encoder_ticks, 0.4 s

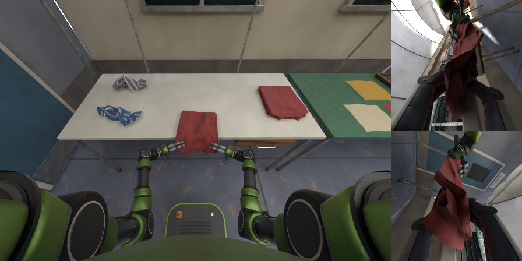R joints 16 -4 84 64 -68 -118, 511 -103 761, 31 94 15, -44 0 90, 4, tips 0 -11 146, 12 7 147, -12 12 146. L joints 13 -5 87 63 -65 -114, 516 87 773, 32 -94 15, 44 0 -90, 3, tips 0 14 146, 12 -6 148, -12 -7 147. Torso joints 523. Base. Head 0 55. Camera 104 0 1518, 57 0 -82, 0 -100 0
2226,2004,3003,2779,1278,708,4,0,-11,146,12,7,147,-12,12,146,2192,1997,3033,2768,1303,751,3,0,14,146,12,-6,148,-12,-7,147,523,0,0,2048,2048,2674

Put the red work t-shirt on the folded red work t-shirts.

2220,2003,3129,2655,1129,981,0,0,23,124,12,-21,132,-12,-14,133,2187,2000,3147,2643,1147,1022,0,0,-21,124,12,22,131,-12,18,132,523,0,0,2048,2048,2672
